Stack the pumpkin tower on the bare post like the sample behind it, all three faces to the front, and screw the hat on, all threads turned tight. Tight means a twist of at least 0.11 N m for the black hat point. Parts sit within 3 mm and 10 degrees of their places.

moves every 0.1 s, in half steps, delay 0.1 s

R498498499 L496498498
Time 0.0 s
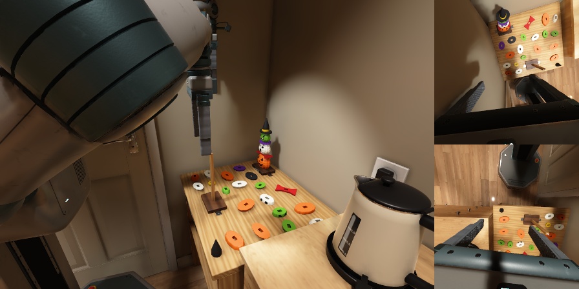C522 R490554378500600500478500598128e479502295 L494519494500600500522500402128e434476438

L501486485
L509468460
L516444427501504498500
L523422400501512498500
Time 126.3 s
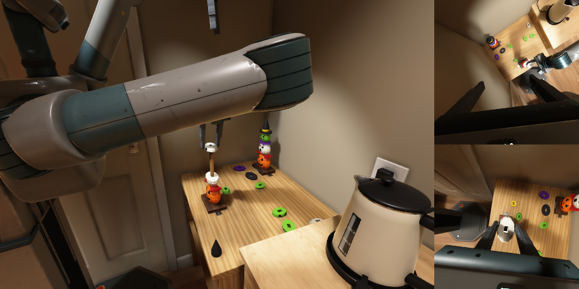C522 R492580435490595529594500533049e523507334 L501473482507600499491500400128e431443441

R497508500
R497520500
R497526500
R497528500
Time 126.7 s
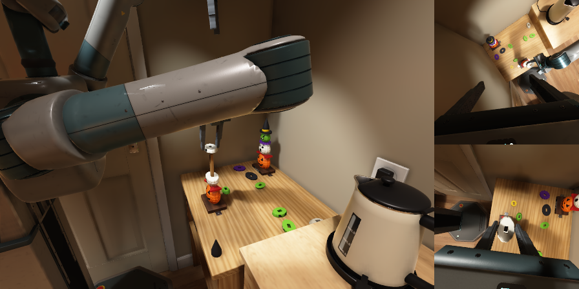C522 R492581435490595529594500533049e523508335 L501473482507600499491500400128e431443441

R497524500
R497524500
R497528500
R497536500e504518501
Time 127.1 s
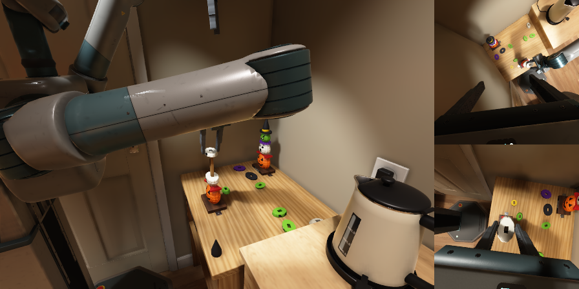C522 R492586435490595529594500533049e524511335 L501473482507600499491500400128e431443441

R497552500
R498570499
R497586500
R498592499
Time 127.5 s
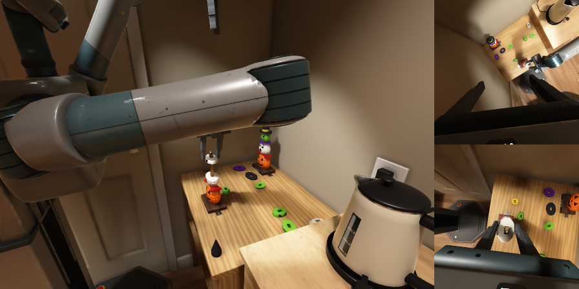C522 R492594435489595529594500533049e524515336 L501473482507600499491500400128e431443441

R498586499
R497572500501500498500
R497554500
R497536500
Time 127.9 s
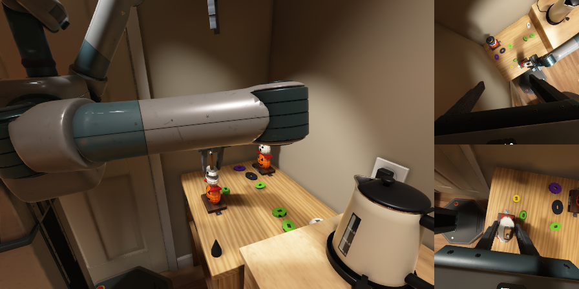C522 R492607435490595529594500533049e525524337 L501473482507600499491500400128e431443441

R497520500
R497510500500500500511
hold
R498500499
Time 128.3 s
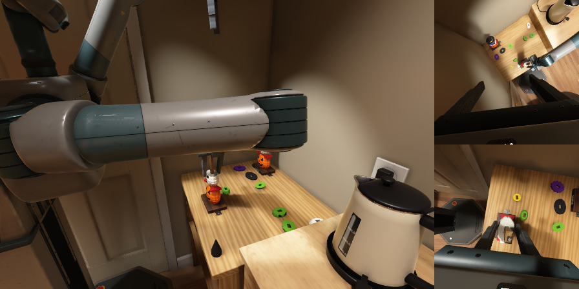C522 R492611435490595529594500533060e525527337 L501473482507600499491500400128e431443441

R498498499
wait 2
R513484480e500486477
R531472456501504498500e499476444
R560462430502516497500
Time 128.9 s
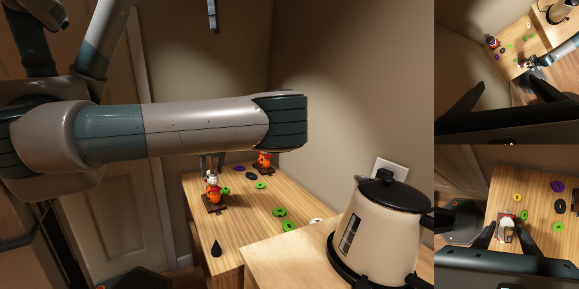C522 R492611434490595529594500533060e525527337 L501473482507600499491500400128e431443441

R583462413504530495500
R603474413506546495500
R615492421509560492500
R623514437508572489500
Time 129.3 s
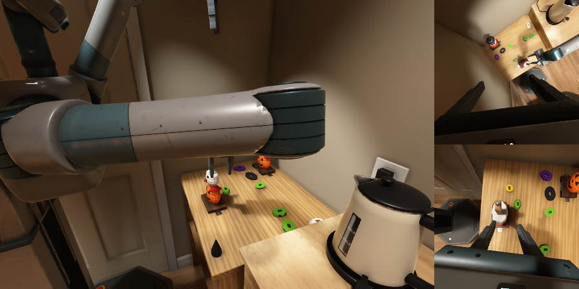C522 R504606423495595532598498521060e525523321 L501473482507600499491500400128e431443441

R625532451508578486460e492526441
R625544464509582484460e496536469
R624552471509582482460e500544490
R625552474508582479485e501548508
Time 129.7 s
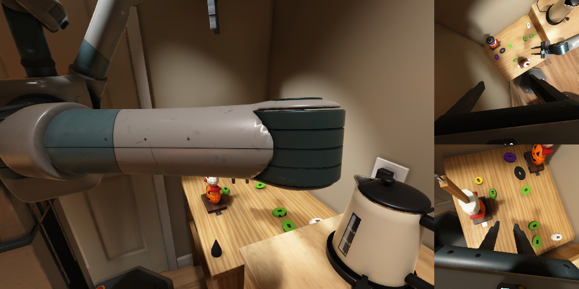C522 R523609414514593534598492481024e523526309 L501473482507600499491500400128e431442441

R625552474507580478500
R626546475507580478500
R626542472505580476500
R627536471504580475500
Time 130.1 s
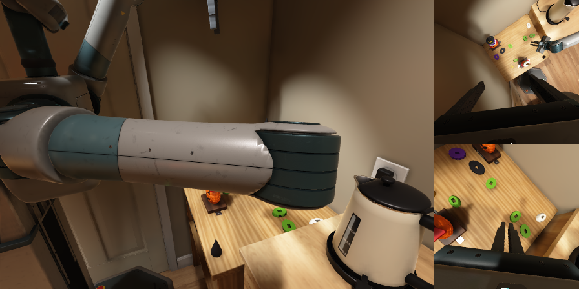C522 R543618410537589527580484441009e523534310 L501473482507600499491500400128e431443441

R628530466500578473500e507546568
R630528468498578473500e507540578
R631530466496574475500e505540589
R631538469495566476500
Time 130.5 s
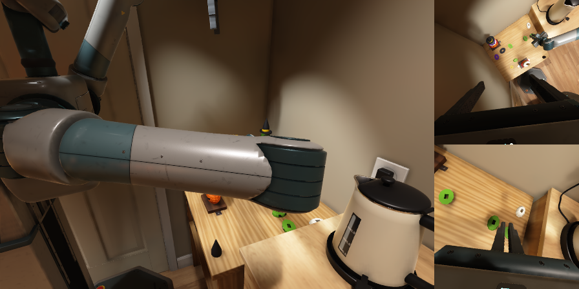C522 R563624404555583508546477414009e524541318 L501473482507600499491500400128e431443441

R627546471494554481500
R612548477495536486500
R592544481497522490500
R558530489
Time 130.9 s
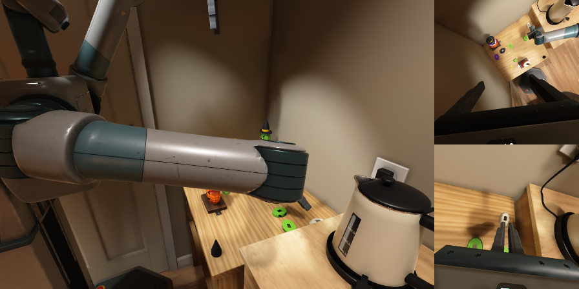C522 R584631400562577487514472405009e524548331 L501473482507600499491500400128e431443441

hold
hold
hold
R499498502
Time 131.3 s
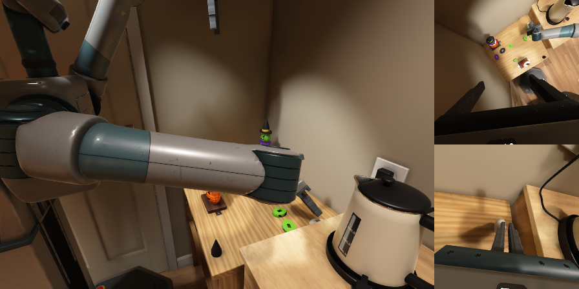C522 R591635398564575483509471405009e524551334 L501473482507600499491500400128e431443441

hold
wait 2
R510512497500502500500
R522526494
R526534492
